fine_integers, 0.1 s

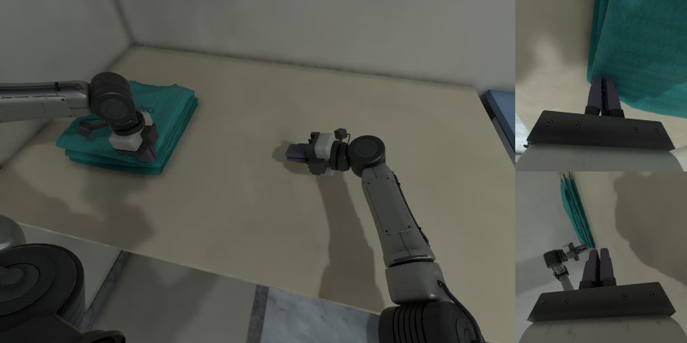R 530 287 60, -37 85 -38, 15 -34 -93, 4. L 246 525 60, 0 0 -100, 76 65 0, 6. Base. Head 49 54. Camera 208 55 518, 38 44 -81, 75 -66 0
53003,28663,6042,-19242,-4006,2666,366,24582,52547,6017,-13084,-28508,-48,571,0,0,0,8516,9503

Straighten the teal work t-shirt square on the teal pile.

53034,28571,6042,-19249,-4006,2667,683,24860,52093,5836,-13133,-28515,27,788,1,1,-4,8512,9505
